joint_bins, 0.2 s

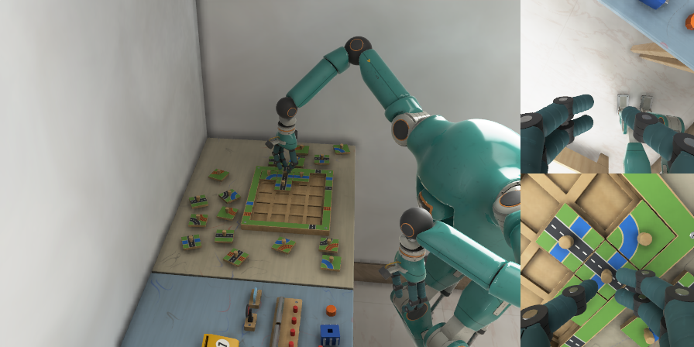R joints 43 124 -44 109 115 -55 80, 382 -525 54, 1 -1 -100, 27 -96 2, 17, tips 0 -18 146, 12 17 147, -12 15 147. L joints 96 86 -50 129 -78 97 -21, 403 242 140, 0 1 -100, 0 -100 -1, 27, tips 0 23 145, 12 -21 146, -12 -21 146. Torso joints 354. Base. Camera 1078 1054 1199, -29 -77 -56, -93 37 -2

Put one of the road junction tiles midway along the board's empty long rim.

137 133 115 114 143 123 75 55 128 127 128 128 129 128 128 129 128 128 128 128 128 128 128 128 55 128 128 128 128 128 128 128 128 128 128 128 128 128
